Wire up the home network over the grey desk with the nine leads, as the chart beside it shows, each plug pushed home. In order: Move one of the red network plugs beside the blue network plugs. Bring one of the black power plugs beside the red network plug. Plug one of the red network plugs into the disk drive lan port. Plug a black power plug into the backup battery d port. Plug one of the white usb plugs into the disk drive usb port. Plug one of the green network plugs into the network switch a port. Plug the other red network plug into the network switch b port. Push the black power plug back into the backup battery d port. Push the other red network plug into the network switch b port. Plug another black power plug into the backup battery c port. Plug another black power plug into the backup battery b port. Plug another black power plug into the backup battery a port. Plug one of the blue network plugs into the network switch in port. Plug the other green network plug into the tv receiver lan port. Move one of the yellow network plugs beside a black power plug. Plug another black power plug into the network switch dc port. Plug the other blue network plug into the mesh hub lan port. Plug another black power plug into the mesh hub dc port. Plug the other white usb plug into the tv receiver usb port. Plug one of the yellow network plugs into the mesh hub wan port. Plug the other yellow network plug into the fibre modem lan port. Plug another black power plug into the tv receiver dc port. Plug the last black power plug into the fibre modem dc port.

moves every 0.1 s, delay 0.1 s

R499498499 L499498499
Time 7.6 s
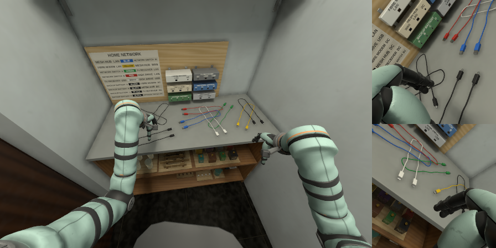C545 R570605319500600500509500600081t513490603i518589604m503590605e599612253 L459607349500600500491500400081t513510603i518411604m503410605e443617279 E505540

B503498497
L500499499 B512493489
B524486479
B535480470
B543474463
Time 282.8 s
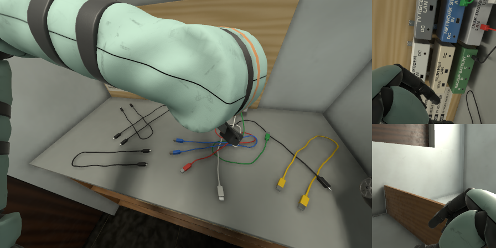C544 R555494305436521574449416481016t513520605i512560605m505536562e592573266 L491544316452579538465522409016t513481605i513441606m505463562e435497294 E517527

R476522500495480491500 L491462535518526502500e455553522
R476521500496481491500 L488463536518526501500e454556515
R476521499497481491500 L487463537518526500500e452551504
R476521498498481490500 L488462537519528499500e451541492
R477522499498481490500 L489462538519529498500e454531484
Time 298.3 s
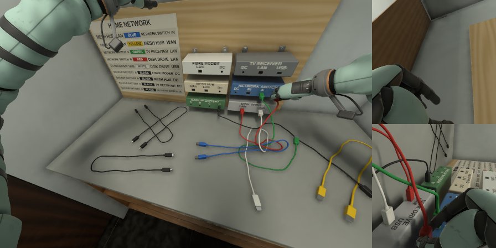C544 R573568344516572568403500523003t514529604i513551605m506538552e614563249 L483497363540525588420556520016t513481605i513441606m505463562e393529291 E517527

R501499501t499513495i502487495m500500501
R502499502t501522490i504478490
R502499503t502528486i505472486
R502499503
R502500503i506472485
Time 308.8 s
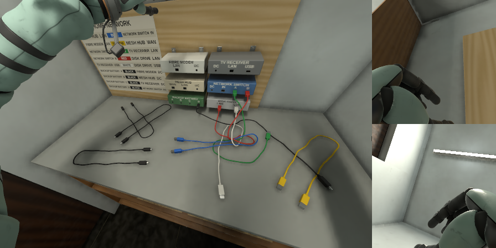C545 R533439301448464577470423444016t513520604i513560605m506536562e580541275 L483502360532530590417554512016t513481605i513441606m505463562e391528289 E517527

L505548479489474506500
L505552479489474506500
L506554480488474506500
L506554480487474506500e538507528
L506555480487474506500e544505527
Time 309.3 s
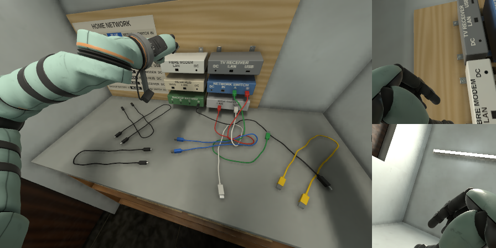C544 R533439301448464577470423444016t513520604i513560605m506536562e580541275 L484531350485549586418543462016t513481605i513441606m505463562e399533297 E517527

L506555480487474506500
L506555480486474505500
L506555481485474505500e551492515
L506556482485474505500e553471507
L504554484485474504500e554467501
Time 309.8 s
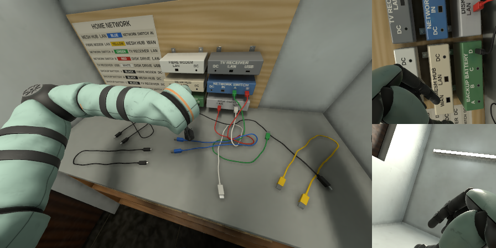C544 R533439301448464578470423444016t513520604i513560605m506536562e580541275 L485563339445564554445521419016t513481605i513441606m505463562e423534309 E517527

L502550487487476503500
L501546490489480501500
L500536494493489500500
L500523497
L500511498
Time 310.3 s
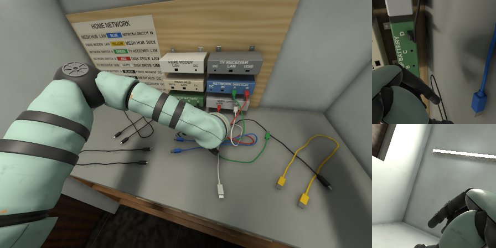C545 R533439301448463577470423444016t513520604i513560605m506536562e580541275 L485590332428568516479501402016t513481605i513441606m505463562e444527310 E517527

hold
hold
hold
hold
hold
L498498500500499500500
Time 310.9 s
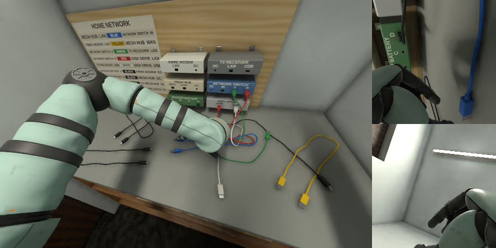C544 R533439301448463577470423444016t513520604i513560605m506536562e580541275 L486593332428568516479500402016t513481605i513441606m505463562e445530310 E517527

hold
hold
hold
L494492500500496499500
L488484501500491499500
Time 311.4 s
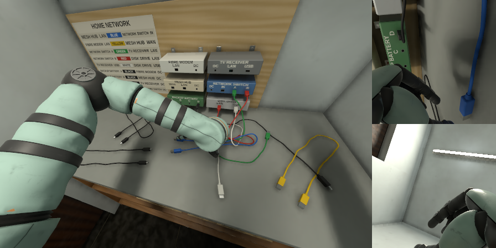C545 R533439301448463577470423444016t513520604i513560605m506536562e580541275 L485593332428568514481500402016t513481605i513441606m505463562e445529310 E517527

L480477501500486499500
L471473502500481498500
L461478504500477498500e478483494
L452487505500476498500e474485492
L447495505500476498500e475486491
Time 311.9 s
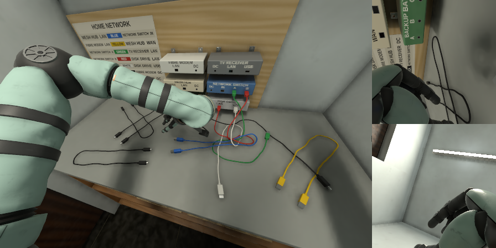C544 R533439301448463577470423444016t513520604i513560605m506536562e580541276 L469582334430571490514500401016t513481605i513441606m505463562e437519307 E517527

L446497505500476498500e472493492
L446498505501477499500e469500493
L445499504501477499500e470503493
L446501504501476499500e472505493
L449504504502477499500e475508494
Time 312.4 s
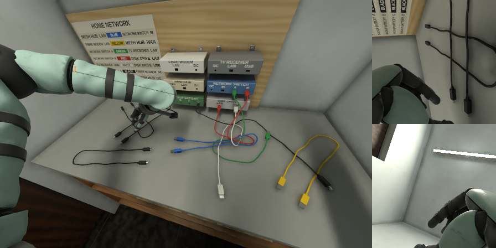C544 R533439301448464577470423444016t513520604i513560605m506536562e580541275 L440582336445574462556499417016t513481605i513441606m505463562e420514301 E517527

L459514503502480499500
L471521502501485499500
L486521500500492500500
L496516499
L500508498
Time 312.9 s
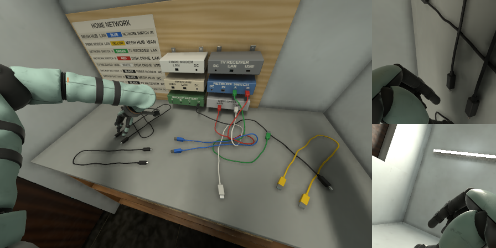C545 R533439301448464578470423444016t513520604i513560605m506536562e580541275 L424592337459575449577499436016t513481605i513441606m505463562e411520300 E517527

hold
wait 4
L501498499
hold
L501497499
hold
